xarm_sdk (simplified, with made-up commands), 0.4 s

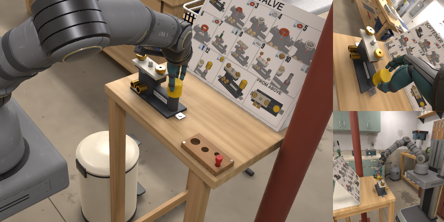R 526 -18 95, 0 0 -100, 86 51 0, 44, tips 13 13 104, 20 69 105, 5 70 105. Base. Camera -52 -610 644, 54 57 -62, 77 -64 7
arm.set_servo_cartesian([526.1, -18.1, 95.4, -179.8, 0.1, 120.8])
arm.set_gripper_position(460)
arm.move_thumb(12.9, 13.3, 104.4)
arm.move_index(20.1, 69.0, 105.4)
arm.move_middle(5.3, 70.2, 105.2)
base.move(0.0, 0.0, 0.0)

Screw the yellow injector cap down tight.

arm.set_servo_cartesian([526.1, -18.6, 92.2, -179.9, 0.1, 129.6])
arm.set_gripper_position(530)
arm.move_thumb(12.8, 8.2, 104.5)
arm.move_index(20.1, 70.8, 104.9)
arm.move_middle(5.4, 70.5, 105.5)
base.move(0.1, 0.1, 0.0)
